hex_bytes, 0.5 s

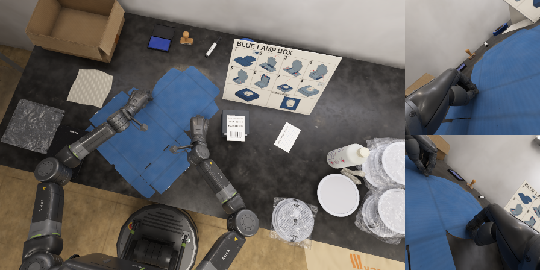R -28 1098 314, 0 92 39, 0 -39 92, 0, tips 13 45 120, 23 50 126, 3 53 125, -12 51 122, -28 53 109. L -250 1099 428, 17 92 35, -41 39 -82, 0, tips 13 -53 120, 23 -52 125, 4 -56 126, -13 -48 121, -28 -50 109. Base. Camera 1113, 0 97 23, 100 0 0

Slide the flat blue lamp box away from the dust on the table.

80983776C800800800DF280A7398237EA8DA8047F38C38117F38E48008008DE8007E879575B800800800D6F7D6A1F8A082866D8727F16E982E7F36CF81C7F771080D800800800
